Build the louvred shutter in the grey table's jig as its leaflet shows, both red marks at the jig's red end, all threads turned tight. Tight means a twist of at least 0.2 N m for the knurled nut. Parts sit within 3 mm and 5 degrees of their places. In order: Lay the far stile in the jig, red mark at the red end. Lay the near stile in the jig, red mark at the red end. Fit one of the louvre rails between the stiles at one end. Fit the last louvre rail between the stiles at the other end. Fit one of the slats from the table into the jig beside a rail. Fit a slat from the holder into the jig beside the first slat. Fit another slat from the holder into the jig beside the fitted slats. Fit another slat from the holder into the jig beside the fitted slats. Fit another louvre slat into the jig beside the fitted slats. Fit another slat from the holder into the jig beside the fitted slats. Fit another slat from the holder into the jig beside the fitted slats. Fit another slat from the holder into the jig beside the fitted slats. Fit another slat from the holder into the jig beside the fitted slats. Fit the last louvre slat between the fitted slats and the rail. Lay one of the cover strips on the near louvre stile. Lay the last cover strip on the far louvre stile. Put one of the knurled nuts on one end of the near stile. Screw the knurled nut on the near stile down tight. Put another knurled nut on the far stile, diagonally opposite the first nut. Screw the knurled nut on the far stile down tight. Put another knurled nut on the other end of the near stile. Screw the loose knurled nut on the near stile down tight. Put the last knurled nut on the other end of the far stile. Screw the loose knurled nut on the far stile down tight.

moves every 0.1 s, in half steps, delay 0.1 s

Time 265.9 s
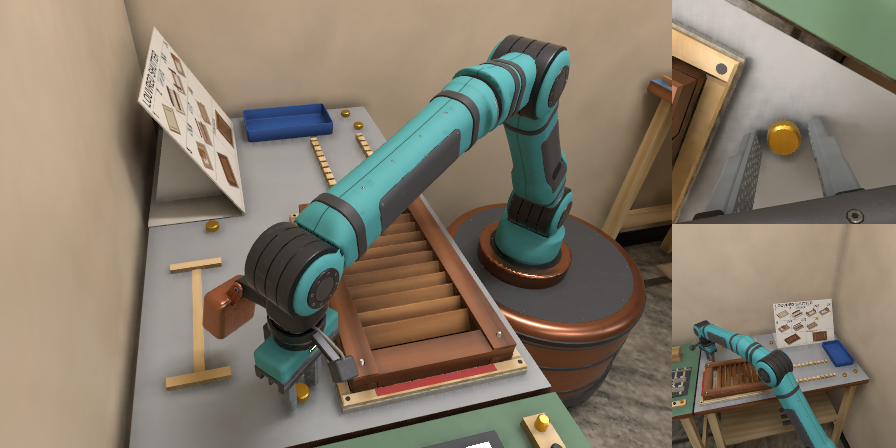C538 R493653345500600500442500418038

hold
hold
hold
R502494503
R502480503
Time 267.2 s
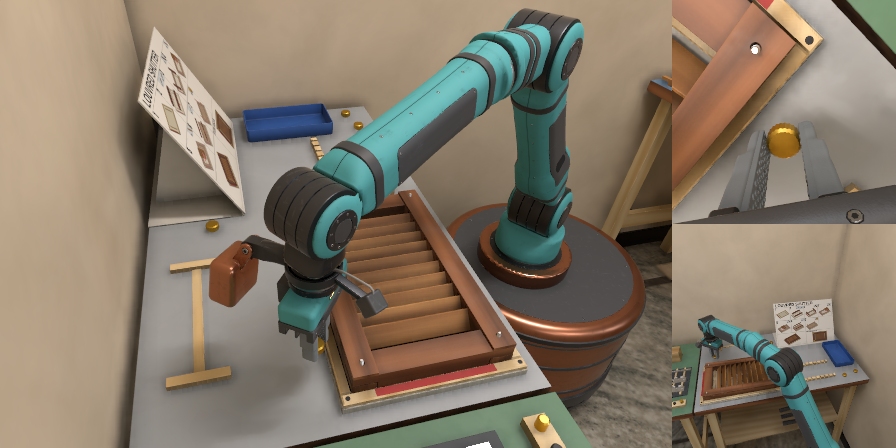C538 R499640357500600500468500405024

R544456594500438500500
R544458594500438500500
R544462594500438500500
R544466594500438500500
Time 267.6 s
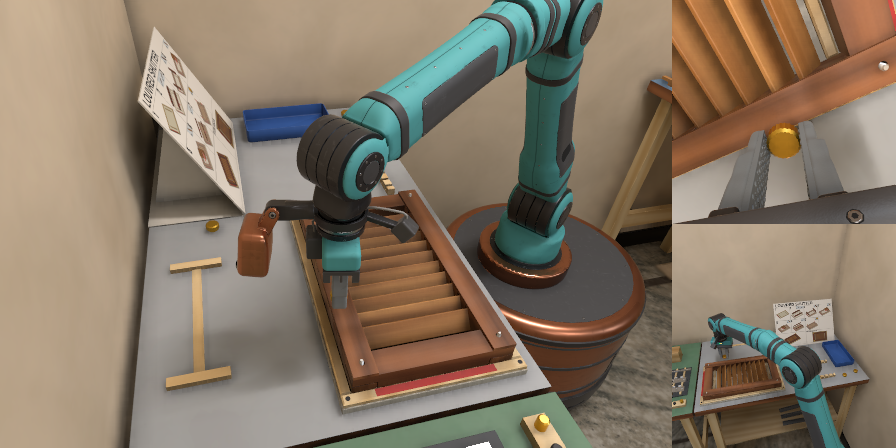C538 R507632375500600500508500400024

R544472594500438500500
R544476594500440500500
R544482594500440500500
R542486595500438500500
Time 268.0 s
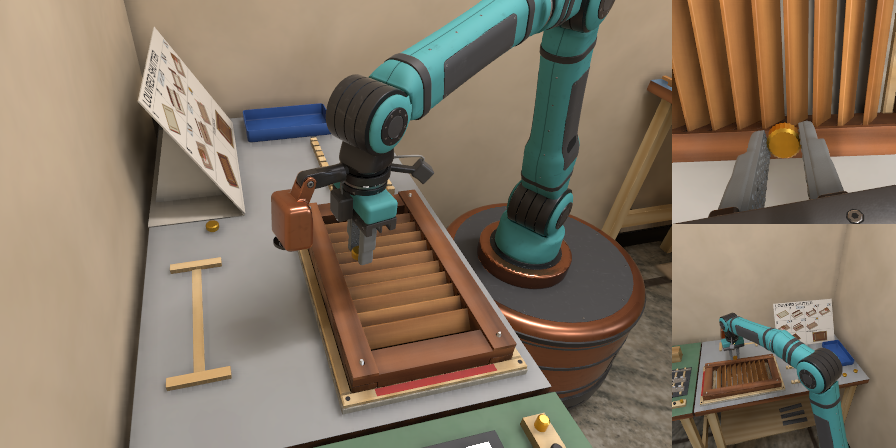C538 R515628392500600500547499412024

R544492594500438500500
R544498594500438500500
R544502594501438502500
R544508594501438502500
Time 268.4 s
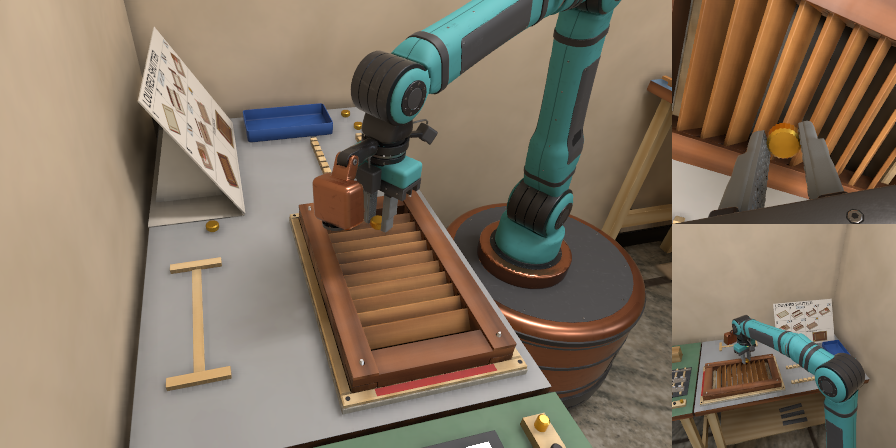C538 R523626409500600499578499437024

R544512594500438500500
R544514594502440499500
R544516594502440499500
R544518594502438499500
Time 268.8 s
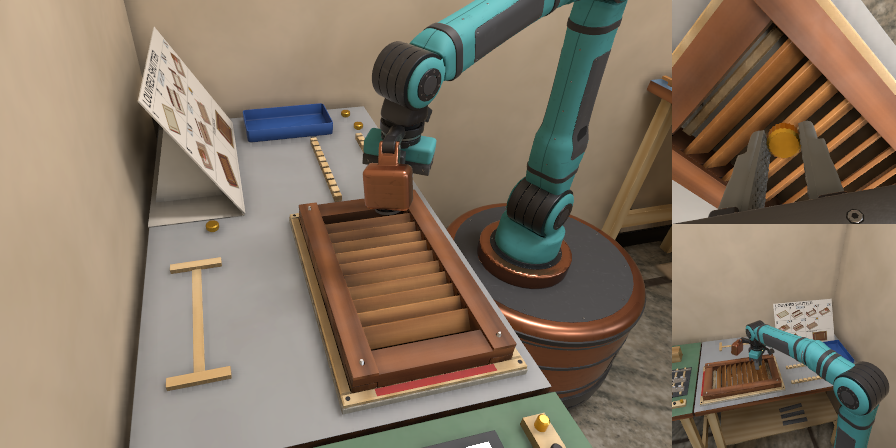C538 R531629427500600500596500474024

R543518592500438500500
R540516584500444500500
R535514573500452500500
R522520550502468499500
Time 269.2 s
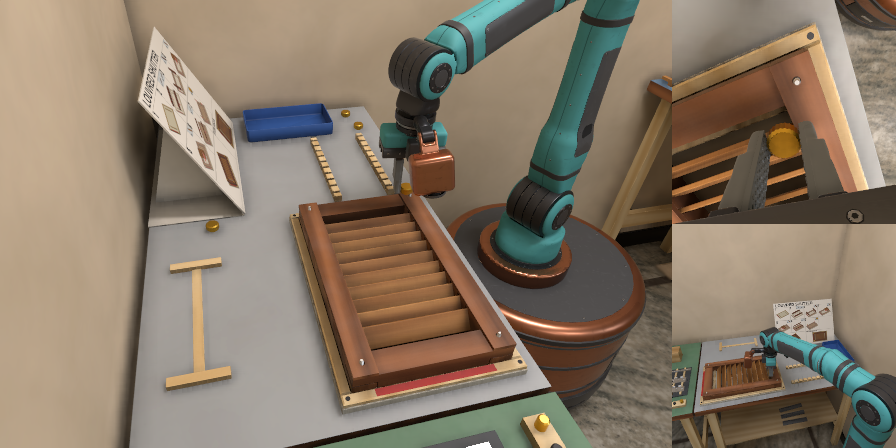C538 R539633443500600500599500513024

R512524528502482499500
R505518511
hold
R503498501
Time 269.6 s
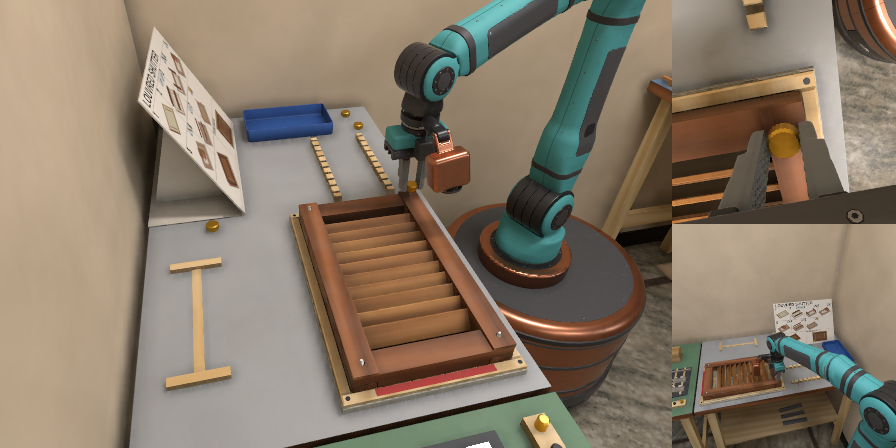C538 R541637450501600500596499528024

hold
hold
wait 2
R501502502498500501500
R501504502
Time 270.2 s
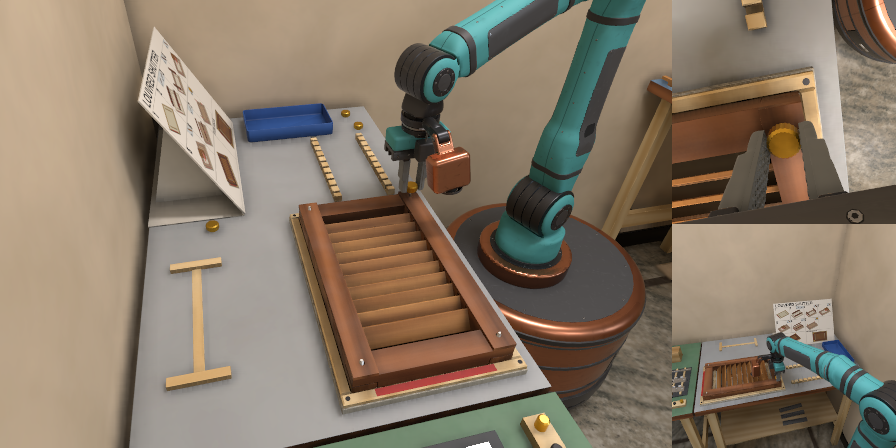C538 R542637450500600500596500528024

R501506502
R501506502
R501506502
R503506501498508501500
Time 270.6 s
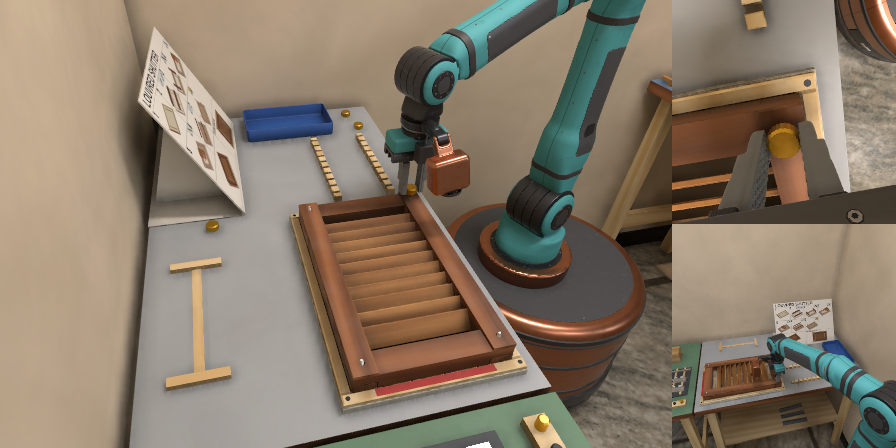C538 R542639450500600500596500528024

R503502501498546501500
R501500502500590500500
R501500502499618498500
R501500502500628500500
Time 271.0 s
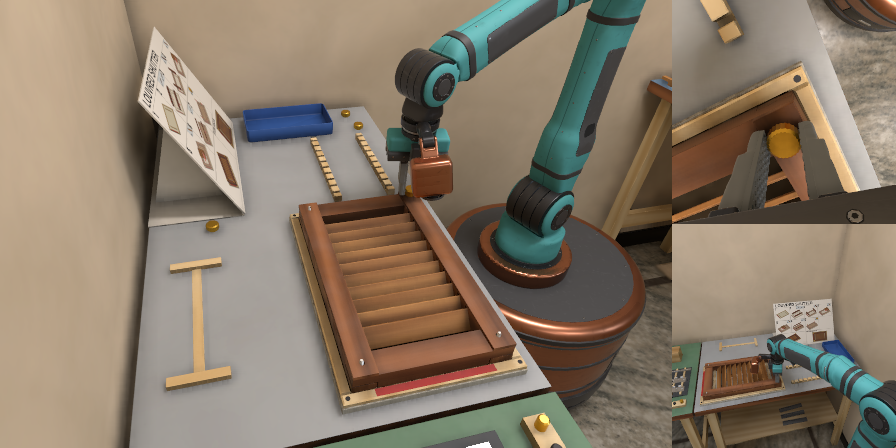C538 R542639450500600500600500491024

R501500502500628500500
R501500502500628500500
R501500502500628500500
R501500502498628501500
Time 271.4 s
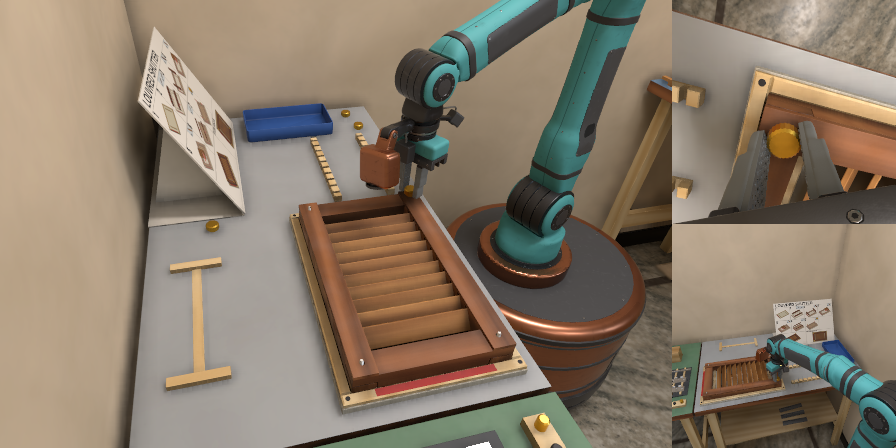C538 R542639450500600500560500420024

R501500502498628501500
R501500502497628499500
R501498502499628498500
R501498502499628498500
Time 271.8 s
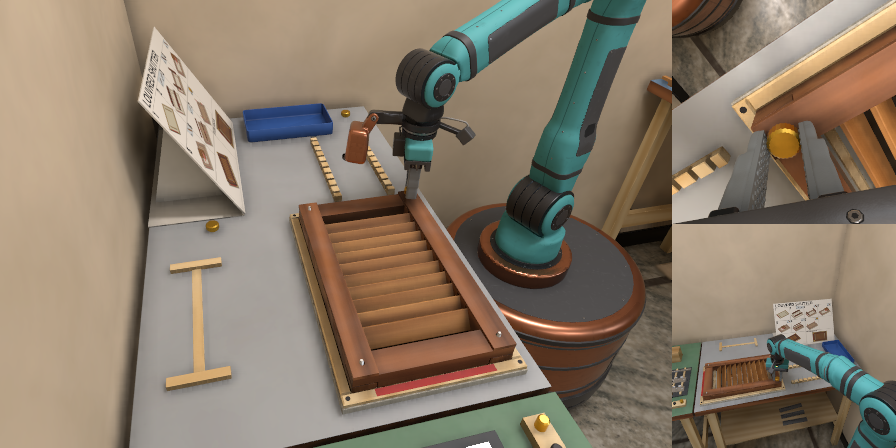C538 R542640450500600499481499402025

R501498502500628500500
R501498502500628500500
R501498502500628500500
R502498503499628498500
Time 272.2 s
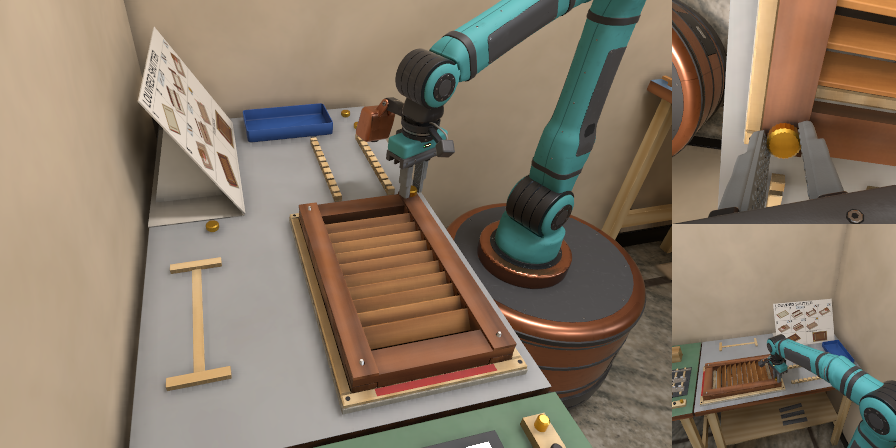C538 R542640450499600499414499449024

R502498503499628498500
R502498503499628498500
R502498503499628498500
R502498503499620498500
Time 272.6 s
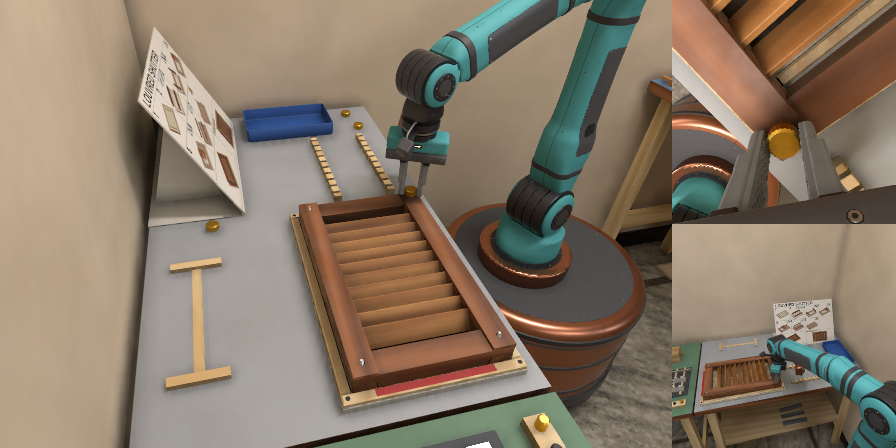C538 R542640450499600499404499530024

R502498503499580498500
R502498503501536497500
hold
hold
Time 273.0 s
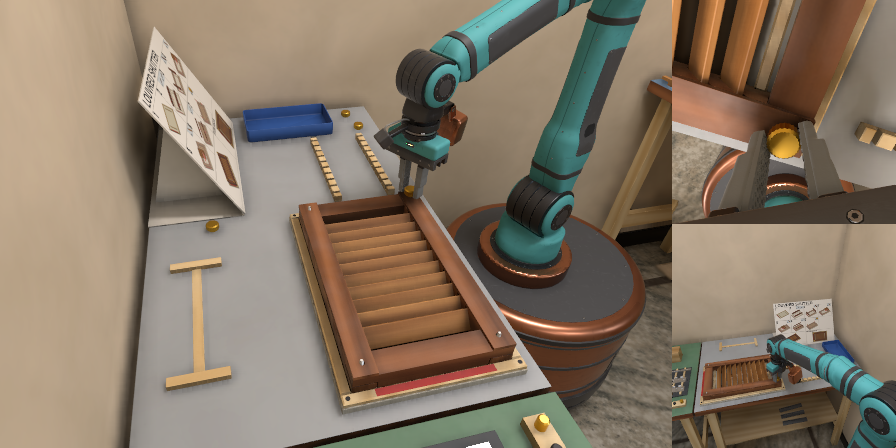C538 R542640450499600500428500569024

R502498503500500500500
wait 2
R502500503500498500510
R502500503500498500507
hold
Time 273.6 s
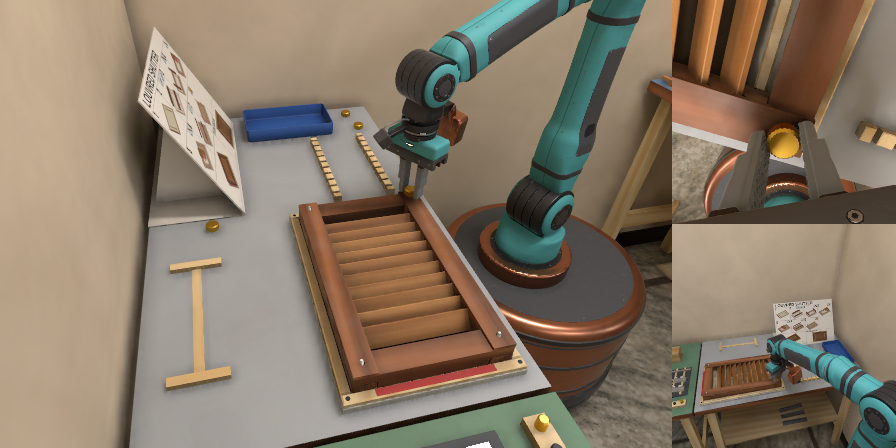C538 R542640450499600500428500569034

hold
R501496502500492500500
R501496502500454500500
R501496502500412500500
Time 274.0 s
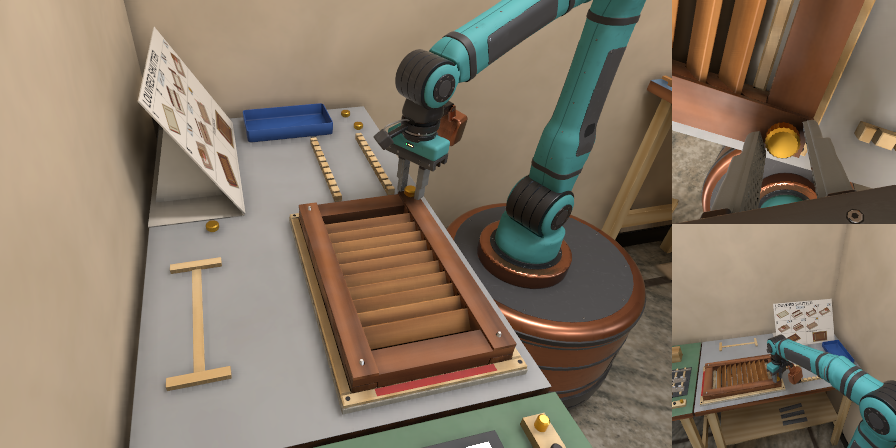C538 R542640450499600500427500568031

R503498501500384500500
R503498501500376500500
R503498501501376502500
R500498500501376502500
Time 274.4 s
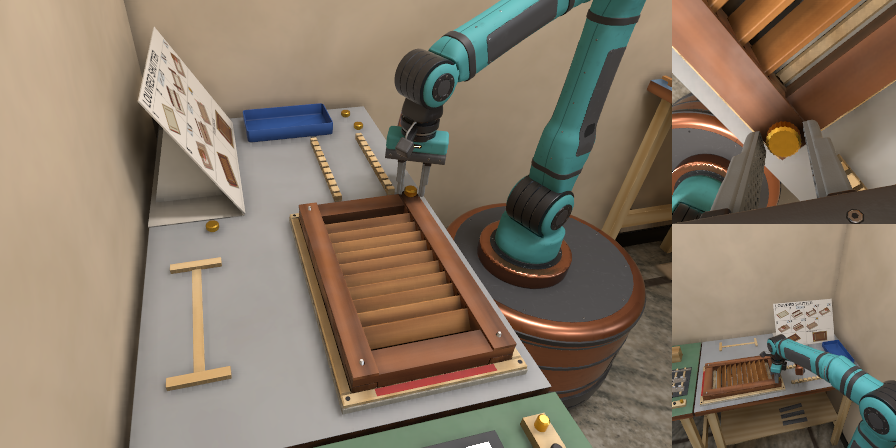C538 R542640450500600499400500509031

R501498502499376503500
R501498502500376500500
R501498502501376502500
R501498502501376502500
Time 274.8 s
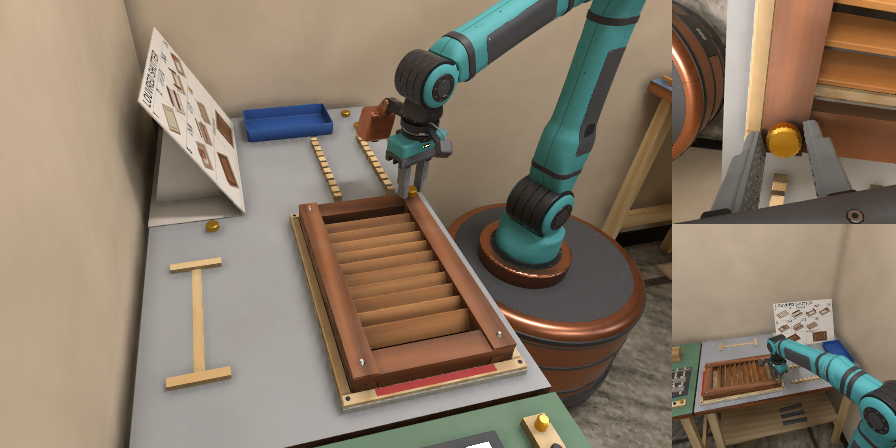C538 R542640450500600500425500434031

R503498501498374501500
R503496501498374501500
R501496502498376501500
R501498502501376502500
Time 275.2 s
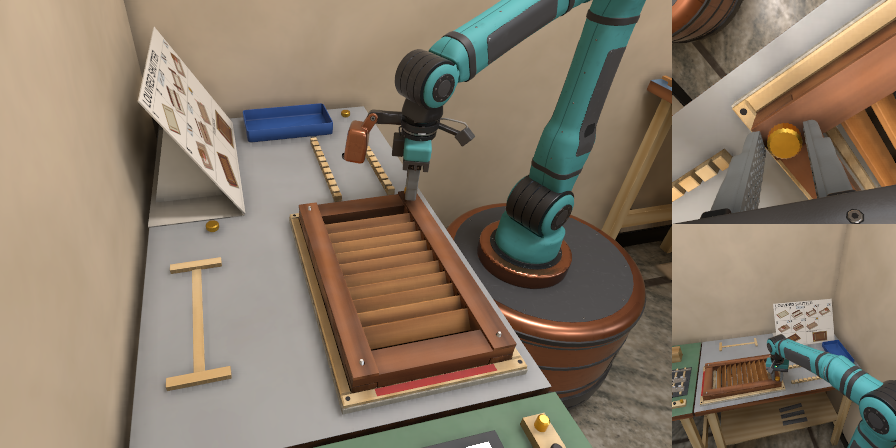C538 R542640450500600500497500400031

R501498502500376500500
R501498502500376500500
R501498502500376500500
R501498502500376500500
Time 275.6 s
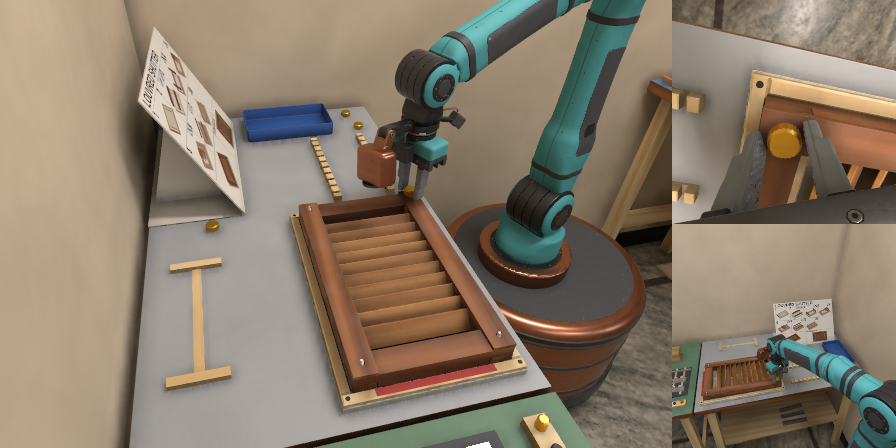C538 R542640450500600500571500430031

R503498501500376500500
R501498502500376500500
R501498502500374500500
R501498502500374500500
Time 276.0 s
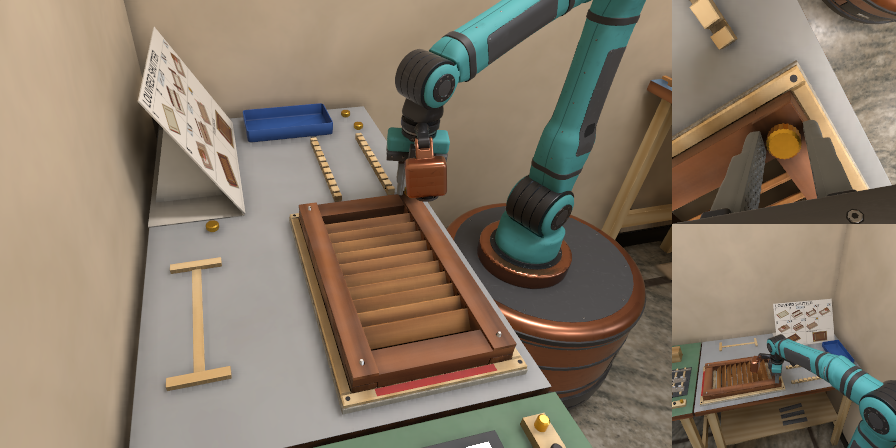C538 R542640450500600500600500503031

R501498502500376500500
R501498502500376500500
R501496502500376500500
R503496501501376502500
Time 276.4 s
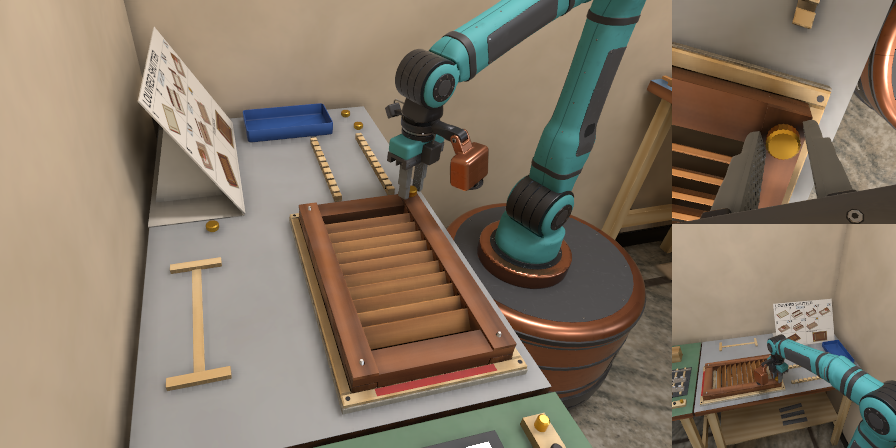C538 R542640450500600499566501575031

R503498501501376502500
R503498501501376502500
R500498500502396499468
R500498500502438499500
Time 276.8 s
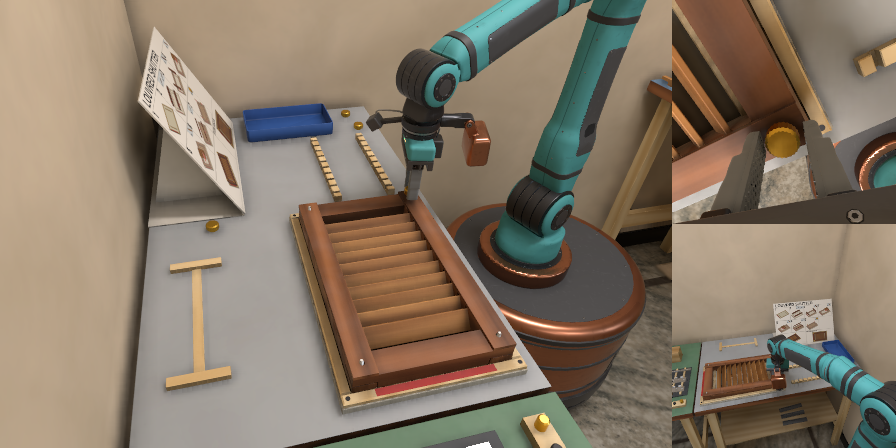C538 R542640450499600499490501600031

hold
hold
R501498502500522500500
R501498502500564500500
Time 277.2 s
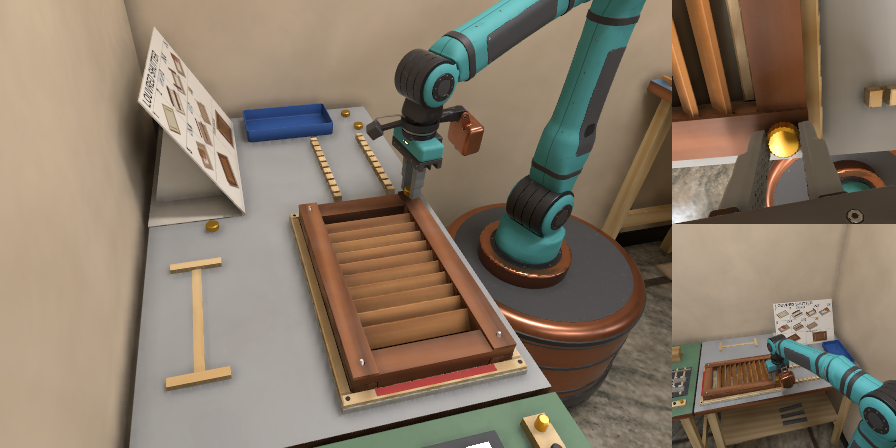C538 R542640450500600499463501593024

R501498502500602500500
R501498502500620500500
R501498502500624500500
R501498502500626500500
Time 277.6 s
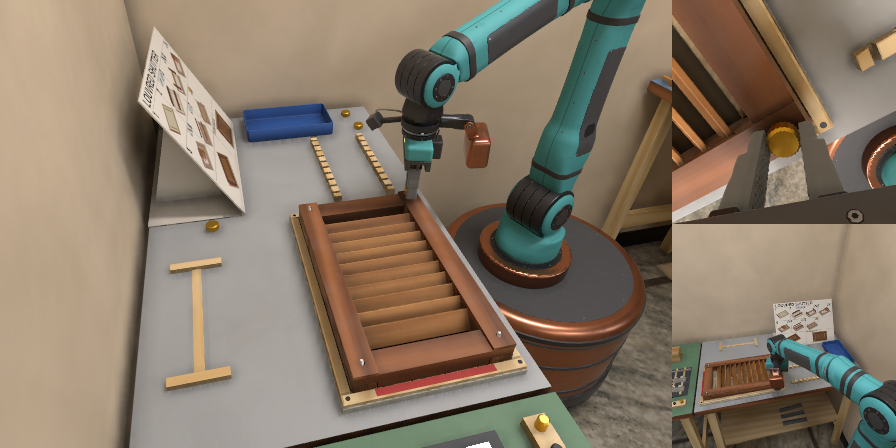C538 R542640450500600500517500599024

R502498503500626500500
R502498503497626499500
R502498503497626499500
R502498503499626498500
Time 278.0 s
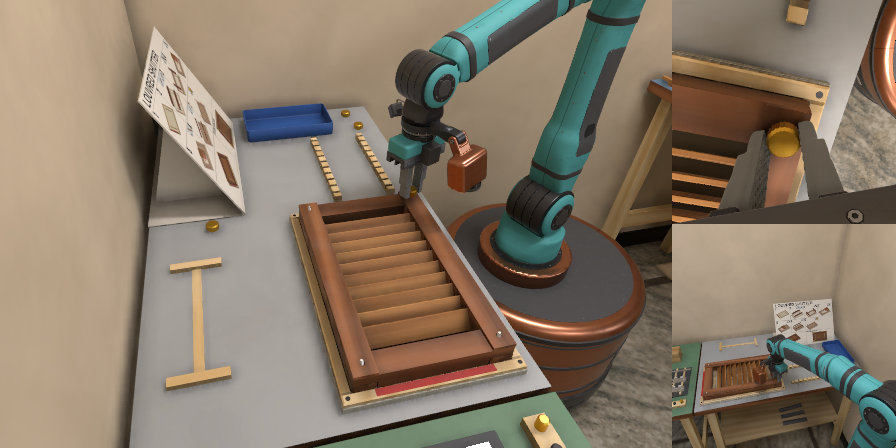C538 R542640450500600500584500555024

R502498503500624500500
R502498503500624500500
R502498503500626500500
R502498503500626500500
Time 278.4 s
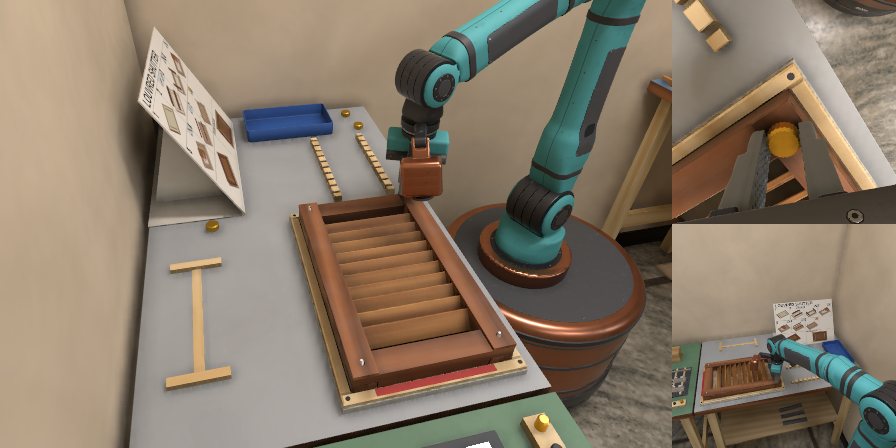C538 R542640450500600499597500477024

R502498503499626498500
R502498503499626498500
R502498503499626498500
R502498503500624500500
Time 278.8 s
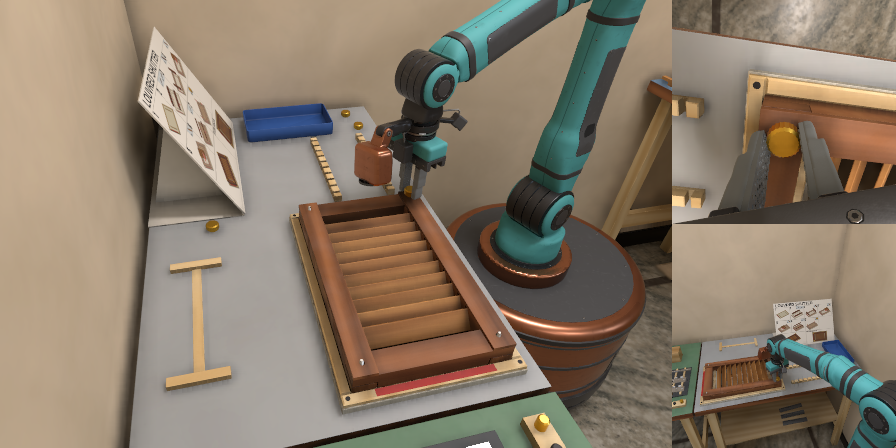C538 R542640450500600499549500413024

R502498503500624500500
R502498503499626498500
R502498503499626498500
R502498503499626498500
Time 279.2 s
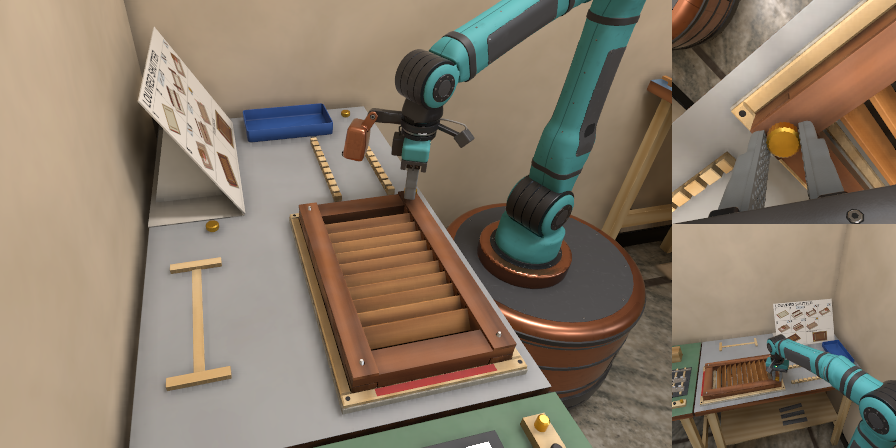C538 R542640450500600500470499404024

R502498503500624500500
R501498502500624500500
R501498502500626500500
R501498502499626498500
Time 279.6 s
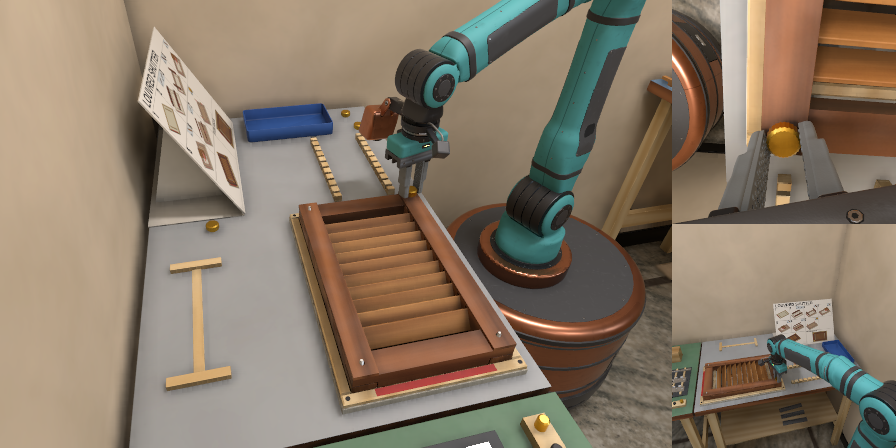C538 R542640450499600499410499456024

R501498502499624498500
R501498502499624498500
R501498502499622498500
R501498502499588498500
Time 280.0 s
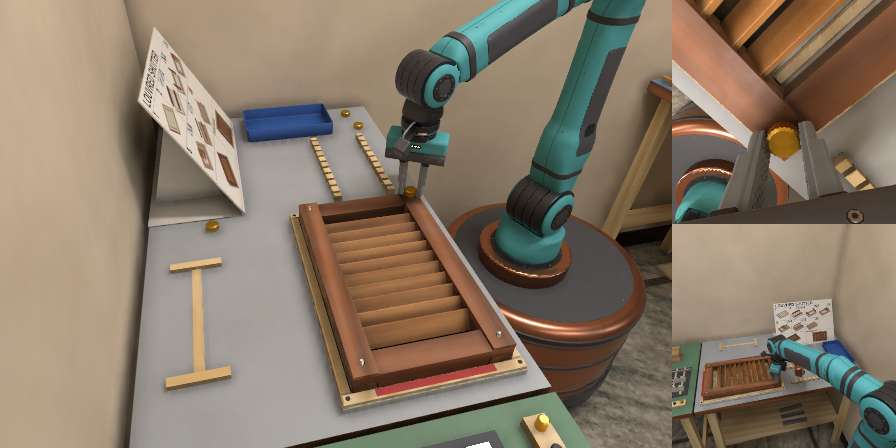C538 R542640450499600500407500536024

R501498502500544500500
hold
hold
hold
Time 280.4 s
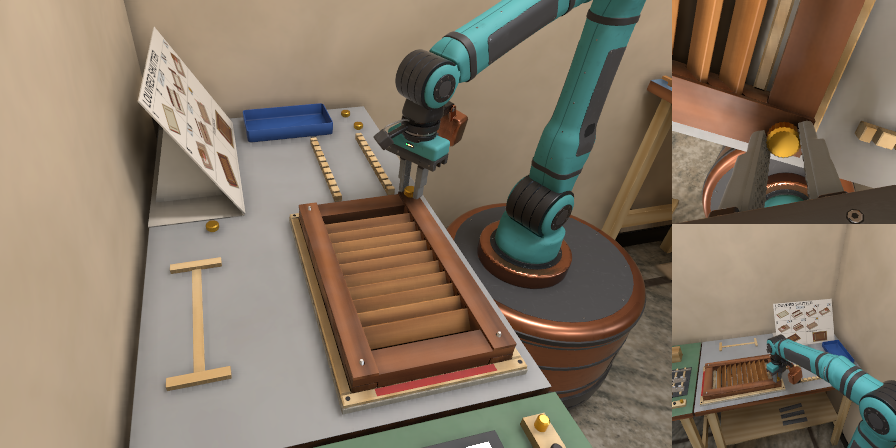C538 R542640450499600500428500569024

R501498502500500500510
R501498502500500500507
hold
hold
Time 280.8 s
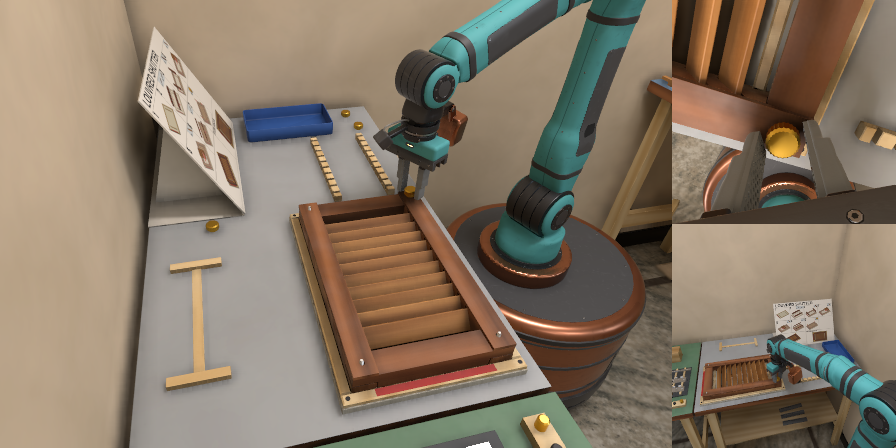C538 R542640450499600500428500569031

R501498502500482500500
R501498502500440500500
R501498502500400500500
R503498501500378500500
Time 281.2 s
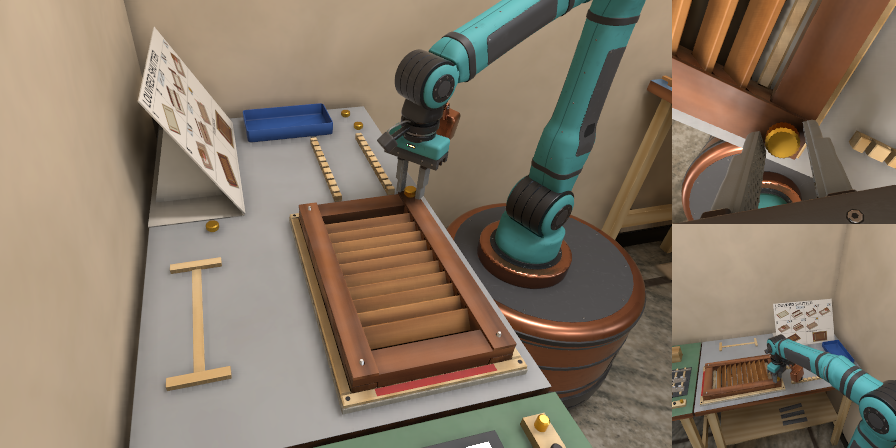C538 R542640450500600500414500551031

R503498501500372500500
R503498501501372502500
R501498502499372503500
R501498502499372503500
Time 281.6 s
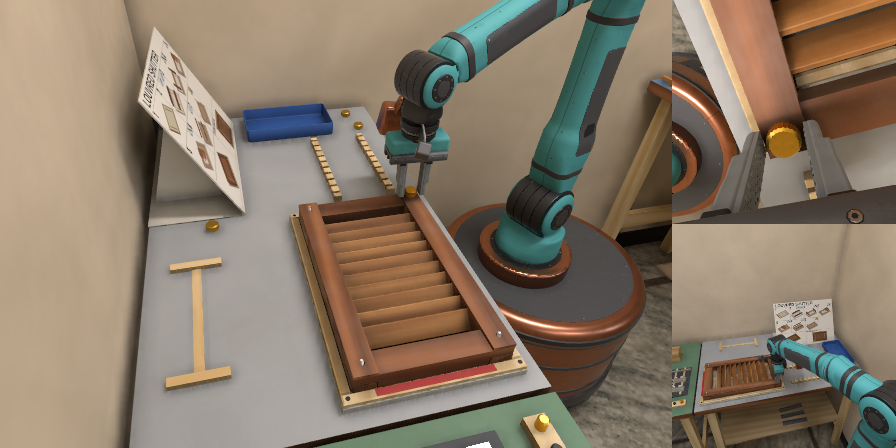C538 R542640450500600500404500471031

R501498502500372500500
R501496502501372502500
R501496502501372502500
R503498501498374501500
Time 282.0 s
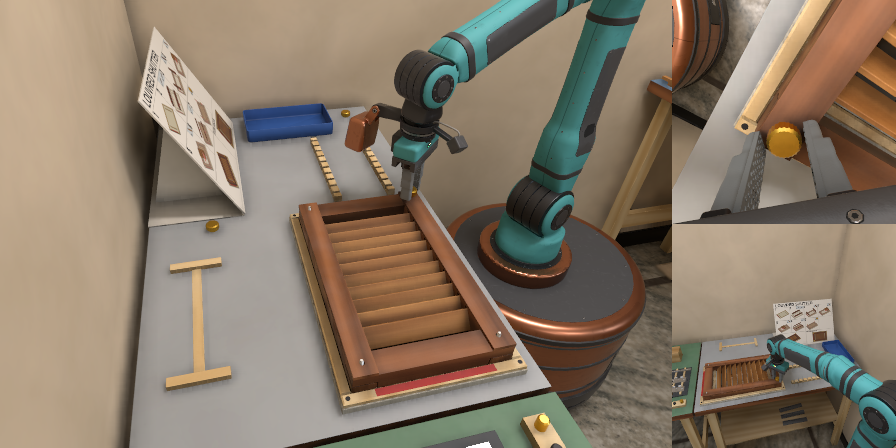C538 R541640450500600500458500409031

R503498501500374500500
R501498502500374500500
R501498502500372500500
R501498502498372501500
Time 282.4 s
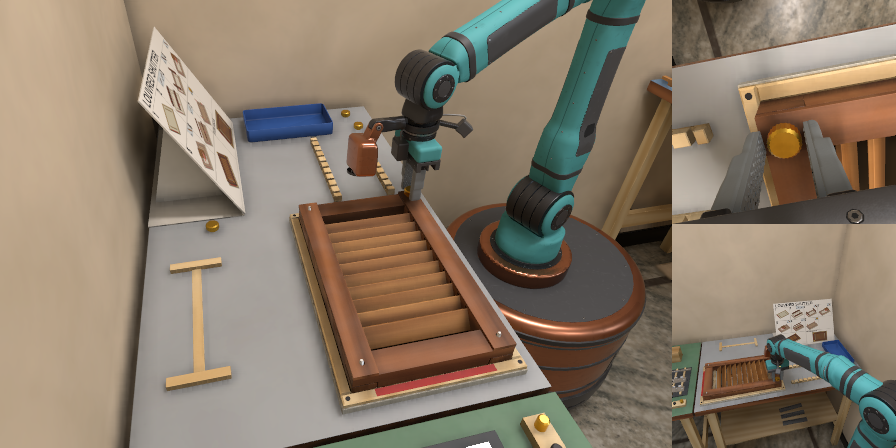C538 R542640450500600500539500408031

R501498502498372501500
R501498502500374500500
R501498502500374500500
R501498502500372500500
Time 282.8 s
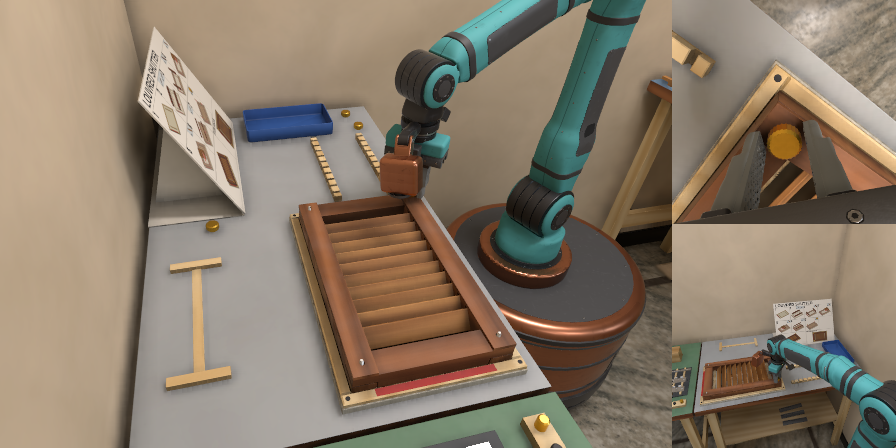C538 R542640450500600500594500467031

R501496502500372500500
R503496501500372500500
R503498501500374500500
R501498502500374500500
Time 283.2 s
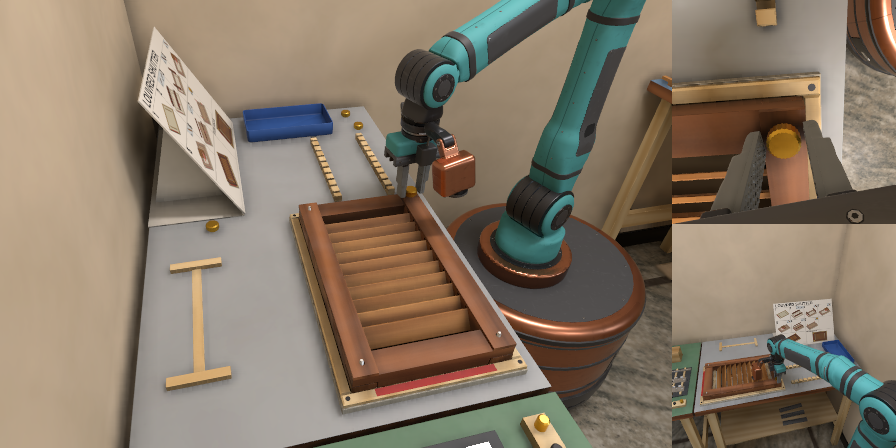C538 R542640450500600499588501548031

R501498502501372502500
R501498502501372502500
R503498501501372502500
R501498502500374500500
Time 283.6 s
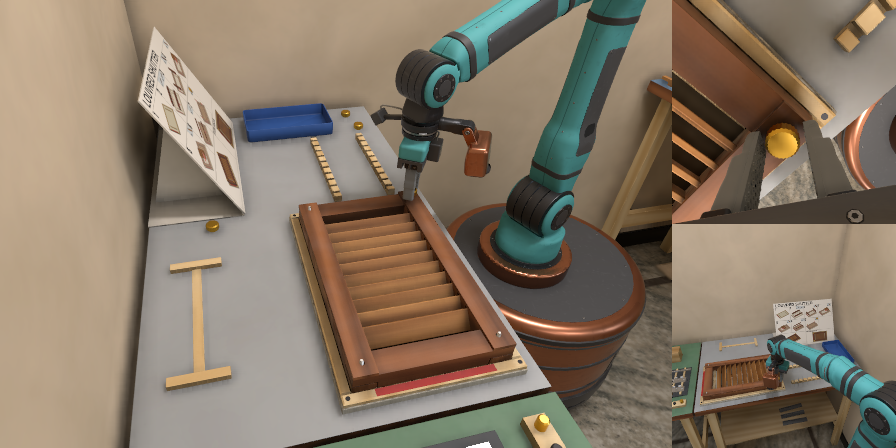C538 R542640450499600499523501597031

R500498500502390499468
R501498502502432499500
hold
hold
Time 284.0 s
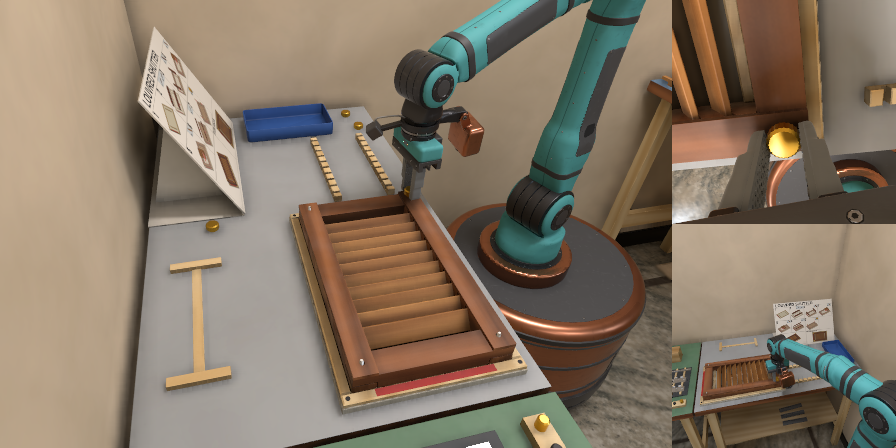C538 R542640450500600499463501593025

R501498502501518502500
R501498502501560502500
R501498502500600500500
R501498502500620500500
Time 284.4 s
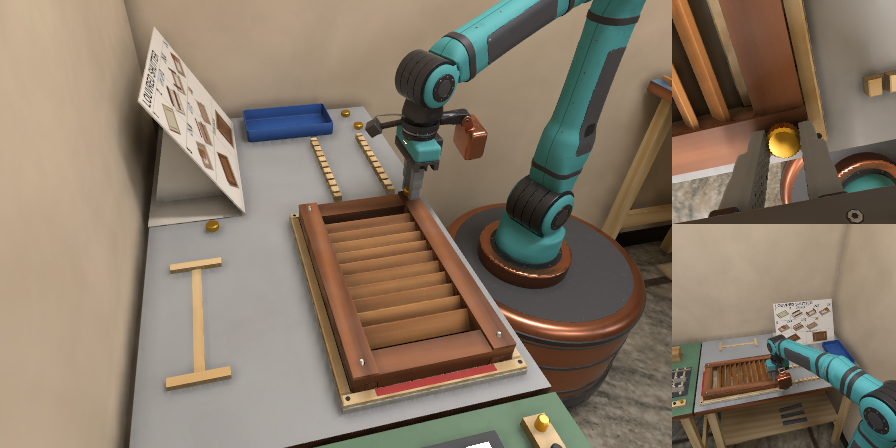C538 R542640450500600499485501599024

R501498502500624500500
R501498502499624498500
R502498503499624498500
R502498503499624498500
